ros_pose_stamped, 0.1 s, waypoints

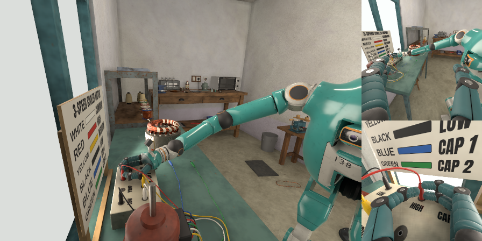R 743 -494 76, 99 5 -9, 5 -100 -3, 4, tips 0 -12 129, 12 8 131, -12 10 131. L 460 123 307, -15 -99 -7, -99 16 -3, 126, tips 0 75 145, 12 -74 147, -12 -74 147. Camera 885 -20 405, -61 -74 -29, -78 63 3
right_pose: {position: {x: 0.7433, y: -0.4940, z: 0.0765}, orientation: {x: -0.739, y: -0.006, z: -0.673, w: 0.029}}
right_gripper: {position: 0.0039}
right_thumb: {thumb_x: 0.0000, thumb_y: -0.0121, thumb_z: 0.1293}
right_index: {index_x: 0.0115, index_y: 0.0078, index_z: 0.1309}
right_middle: {middle_x: -0.0115, middle_y: 0.0099, middle_z: 0.1309}
left_pose: {position: {x: 0.4599, y: 0.1229, z: 0.3073}, orientation: {x: 0.466, y: -0.563, z: 0.451, w: 0.511}}
left_gripper: {position: 0.1261}
left_thumb: {thumb_x: 0.0000, thumb_y: 0.0752, thumb_z: 0.1454}
left_index: {index_x: 0.0115, index_y: -0.0741, index_z: 0.1465}
left_middle: {middle_x: -0.0115, middle_y: -0.0741, middle_z: 0.1465}

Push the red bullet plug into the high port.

right_pose: {position: {x: 0.7432, y: -0.4943, z: 0.0760}, orientation: {x: -0.741, y: -0.001, z: -0.671, w: 0.032}}
right_gripper: {position: 0.0169}
right_thumb: {thumb_x: 0.0000, thumb_y: -0.0181, thumb_z: 0.1303}
right_index: {index_x: 0.0115, index_y: 0.0168, index_z: 0.1309}
right_middle: {middle_x: -0.0115, middle_y: 0.0161, middle_z: 0.1304}
left_pose: {position: {x: 0.4600, y: 0.1228, z: 0.3068}, orientation: {x: 0.467, y: -0.563, z: 0.451, w: 0.511}}
